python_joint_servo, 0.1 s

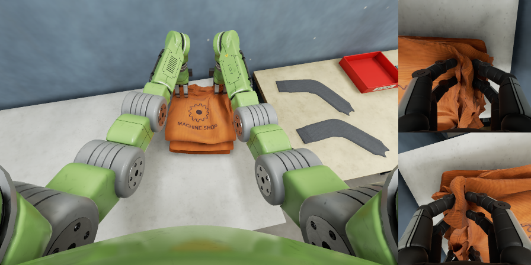R joints -10 39 19 41 140 118 -30, 660 -94 99, 5 0 -100, -100 -1 -5, 3, tips 19 -11 145, 18 8 144, -18 8 145, -18 -9 145. L joints -12 45 18 28 144 110 -23, 665 77 87, 1 1 -100, 100 1 1, 22, tips 19 18 147, 18 -20 147, -18 -19 147, -18 20 147. Torso joints 748. Base. Head 0 63. Camera 99 0 774, 45 0 -89, 0 -100 0
right.servo_j([-0.182, 0.678, 0.327, 0.713, 2.440, 2.053, -0.519])
right.gripper.move(0.003)
right.move_thumb(0.019, -0.011, 0.145)
right.move_index(0.018, 0.008, 0.144)
right.move_middle(-0.018, 0.008, 0.145)
right.move_ring(-0.018, -0.009, 0.145)
left.servo_j([-0.207, 0.789, 0.307, 0.493, 2.513, 1.920, -0.404])
left.gripper.move(0.022)
left.move_thumb(0.019, 0.018, 0.147)
left.move_index(0.018, -0.020, 0.147)
left.move_middle(-0.018, -0.019, 0.147)
left.move_ring(-0.018, 0.020, 0.147)
torso.move(0.748)
base.move(0.000, 0.000, 0.000)
head.move(-0.001, 1.101)

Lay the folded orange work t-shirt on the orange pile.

right.servo_j([-0.182, 0.680, 0.326, 0.712, 2.441, 2.052, -0.518])
right.gripper.move(0.000)
right.move_thumb(0.019, 0.003, 0.139)
right.move_index(0.018, -0.010, 0.135)
right.move_middle(-0.018, -0.011, 0.135)
right.move_ring(-0.018, 0.010, 0.136)
left.servo_j([-0.209, 0.720, 0.360, 0.547, 2.503, 1.927, -0.410])
left.gripper.move(0.011)
left.move_thumb(0.019, 0.012, 0.147)
left.move_index(0.018, -0.014, 0.147)
left.move_middle(-0.018, -0.013, 0.147)
left.move_ring(-0.018, 0.014, 0.147)
